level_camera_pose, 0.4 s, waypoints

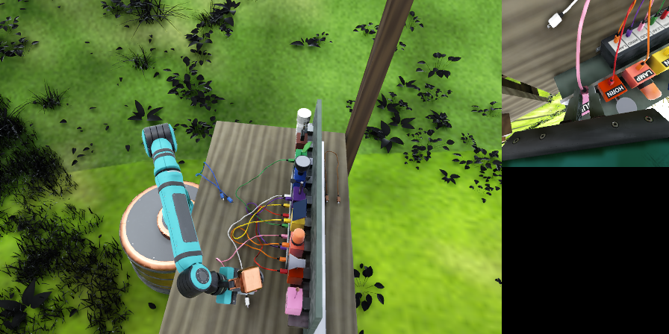R 15 1185 441, 76 63 13, 8 -30 95, 13. Base. Camera 2198, 1 77 64, 100 -2 0
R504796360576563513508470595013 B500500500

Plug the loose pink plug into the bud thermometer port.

R520800352580559509512469594000
